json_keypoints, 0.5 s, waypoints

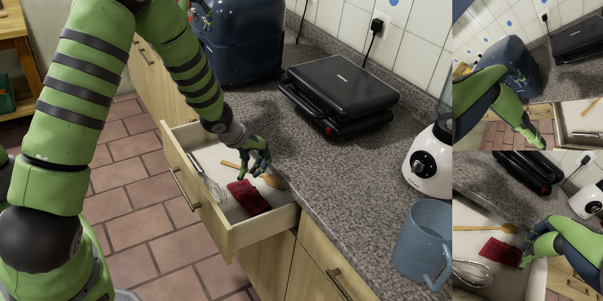R 592 -200 152, -4 2 -100, 94 -33 -5, 25, tips 15 21 147, 23 61 144, 6 61 143. L 699 131 418, 0 0 -100, -100 0 0, 118, tips 15 27 141, 23 -110 144, 6 -110 144. Camera -8 -707 893, 55 54 -64, 70 -71 0
{"right": {"points": [597.2, -202.1, 272.2, 570.5, -192.8, 153.4, 613.3, -207.9, 151.3], "thumb": [14.7, 20.9, 146.5], "index": [23.2, 61.2, 143.9], "middle": [5.8, 61.4, 143.5]}, "left": {"points": [699.2, 131.3, 537.9, 630.0, 131.3, 418.0, 768.1, 131.3, 417.8], "thumb": [15.1, 27.5, 140.9], "index": [23.2, -110.2, 143.8], "middle": [6.1, -110.3, 143.7]}}

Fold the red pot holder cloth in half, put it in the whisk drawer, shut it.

{"right": {"points": [591.8, -162.8, 274.4, 568.2, -155.0, 155.3, 606.0, -168.4, 153.7], "thumb": [14.7, 23.0, 146.5], "index": [23.2, 59.1, 143.9], "middle": [5.8, 59.4, 143.5]}, "left": {"points": [699.2, 130.8, 537.6, 630.0, 130.9, 417.7, 768.1, 130.9, 417.5]}}
